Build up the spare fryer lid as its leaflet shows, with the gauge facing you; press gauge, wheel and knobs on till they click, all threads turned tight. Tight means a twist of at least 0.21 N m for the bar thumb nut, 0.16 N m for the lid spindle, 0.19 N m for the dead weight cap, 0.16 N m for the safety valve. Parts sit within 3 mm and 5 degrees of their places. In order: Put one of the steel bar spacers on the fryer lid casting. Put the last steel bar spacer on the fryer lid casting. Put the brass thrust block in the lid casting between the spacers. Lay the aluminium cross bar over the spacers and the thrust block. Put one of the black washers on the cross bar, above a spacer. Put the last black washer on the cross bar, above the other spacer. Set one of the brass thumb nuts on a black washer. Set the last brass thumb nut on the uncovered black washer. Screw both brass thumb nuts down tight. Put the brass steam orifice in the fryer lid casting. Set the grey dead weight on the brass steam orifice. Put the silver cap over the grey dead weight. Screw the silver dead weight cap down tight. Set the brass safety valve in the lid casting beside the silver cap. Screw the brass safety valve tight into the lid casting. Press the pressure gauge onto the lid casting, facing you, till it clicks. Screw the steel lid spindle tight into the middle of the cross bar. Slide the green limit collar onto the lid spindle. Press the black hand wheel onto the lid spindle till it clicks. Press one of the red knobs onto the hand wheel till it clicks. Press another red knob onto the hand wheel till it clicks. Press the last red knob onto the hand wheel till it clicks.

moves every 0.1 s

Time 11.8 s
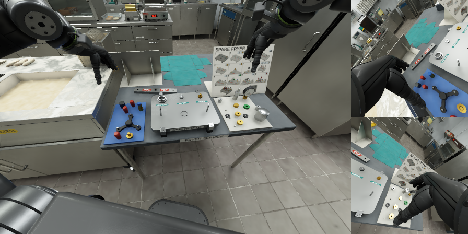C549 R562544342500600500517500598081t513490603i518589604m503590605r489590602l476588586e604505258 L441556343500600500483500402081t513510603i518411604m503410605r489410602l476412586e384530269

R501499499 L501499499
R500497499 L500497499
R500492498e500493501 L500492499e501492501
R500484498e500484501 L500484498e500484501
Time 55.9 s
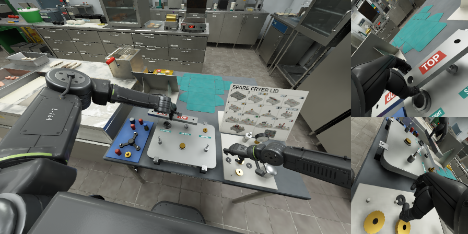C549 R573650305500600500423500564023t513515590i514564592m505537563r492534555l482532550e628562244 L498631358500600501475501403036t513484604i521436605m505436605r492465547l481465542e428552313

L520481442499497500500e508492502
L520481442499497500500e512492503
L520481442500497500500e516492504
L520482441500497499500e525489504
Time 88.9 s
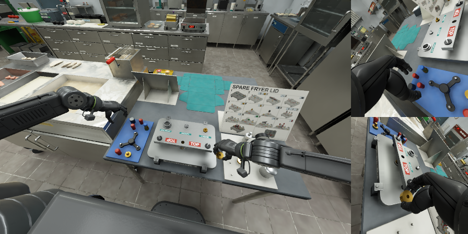C549 R552630300500600500440501580023t513522604i521558605m505557605r492535547l482535543e628560246 L433610338500600500429500429051t512493604i520429605m505429605r492466555l482467550e377555260

R437492521501494501500e466507568
R437492522501495500500
R437492522501495500500
R437493522500495501500
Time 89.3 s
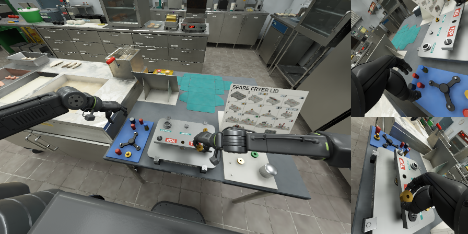C549 R528627309501600500434501575023t513522604i521558605m505557605r491536547l482535543e615563270 L433611338500600500429500429051t512493604i520429605m505429605r492466555l482467550e377555260

R437492522500494501500e451501550
R437492522501494501500e448501545
R438492522501494501500e445499540
R438492522501494501500e443498535
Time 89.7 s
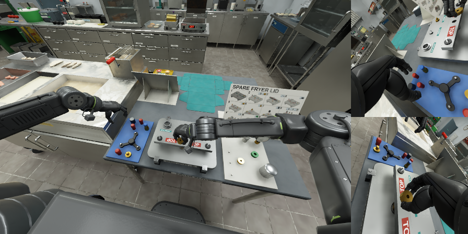C549 R505625317500600499429501570023t513522604i521558605m505557605r491536547l482535543e597563286 L433611338500600500429500429051t512493604i520429605m505429605r492466555l482467550e378555260

R438492522501494501500
R440493521501495501500
R449500518501496501500
R461508514501497500500
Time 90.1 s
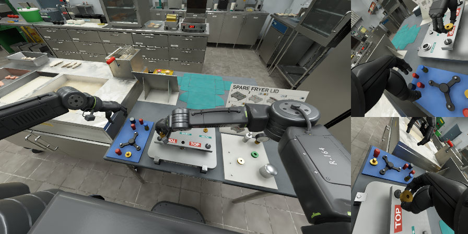C549 R487624323500600499425501566023t513522604i521558605m505557605r491536547l482535543e578563295 L434611338500600500429500429051t512493604i520429605m505429605r492466555l482467550e378555260

R478509509501498500500
R491505504
hold
hold
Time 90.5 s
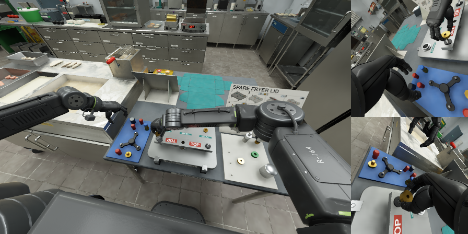C549 R481626326501600500424501565023t513522604i521558605m505557605r491536547l482535543e572565296 L434611338500600500429500429051t512493604i520429605m505429605r492466555l482467550e378555260

hold
hold
Ri497488496
hold
hold
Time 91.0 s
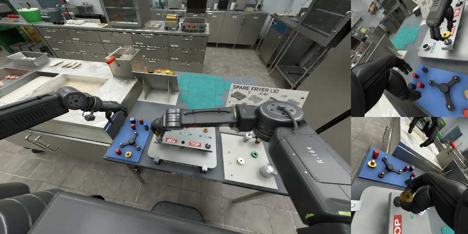C549 R481626326500600500424500565023t513522604i520557605m505557605r491536547l482535543e572565296 L434611338500600500429500429051t512493604i520429605m505429605r492466555l482467550e378555260

R502499498
hold
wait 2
R501500499
hold
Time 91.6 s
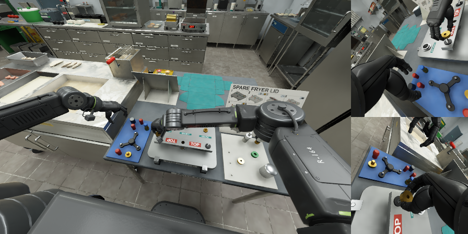C549 R481626326500600500424500565023t513521604i519557605m504557605r491536547l482535543e572565296 L434611338500600500429500429051t512493604i520429605m505429605r492466555l482467550e378555260

R501501498
R501503498
R501504498
R501505498
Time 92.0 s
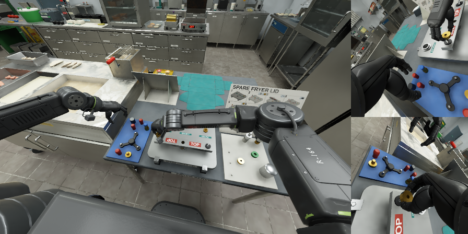C549 R481627326500600500424500565023t513521604i519557605m504557605r491536547l482535543e572566296 L434611338500600500429500429051t512493604i520429605m505429605r492466555l482467550e378555260

R501505498
R501505499
R501505499
R501505499
